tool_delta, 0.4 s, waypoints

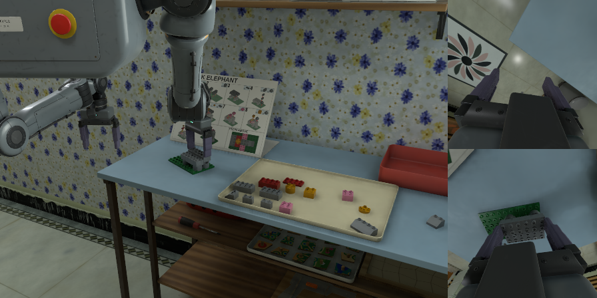R -96 561 1364, 0 100 0, 63 0 -77, 88. L -409 496 1260, 0 100 0, 100 0 -8, 94. Base. Camera 626, 0 38 92, 100 1 0

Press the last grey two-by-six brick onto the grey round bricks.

R500500508500500500490 L500500500 B500500500
